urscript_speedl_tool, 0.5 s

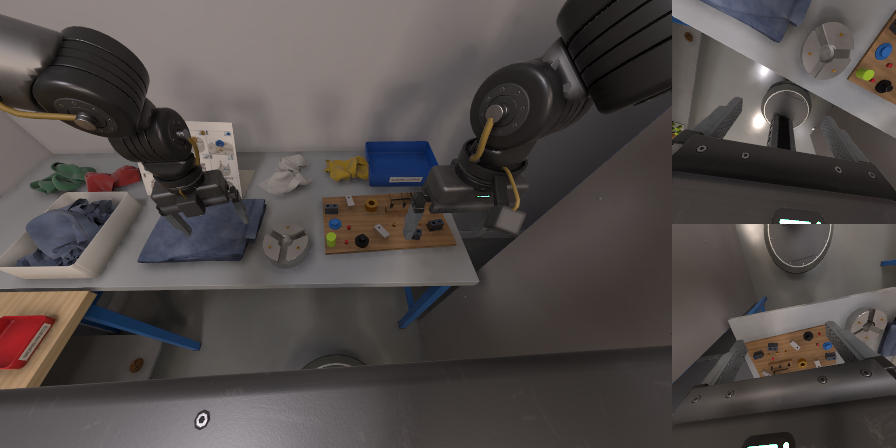R 182 309 219, 0 100 0, -100 0 -5, 110. L -261 389 293, 0 100 0, 96 0 27, 110. Base. Camera 710, 0 80 60, 100 0 0

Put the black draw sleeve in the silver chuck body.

speedl(in_tool([-0.002, 0.001, 0.001, 0.00, 0.00, 0.00]), a=5) # right
rq_move(0) # right
speedl(in_tool([-0.001, -0.001, 0.001, 0.00, 0.00, 0.00]), a=5) # left
rq_move(0) # left
set_base([0.015, 0.001, 0.249])
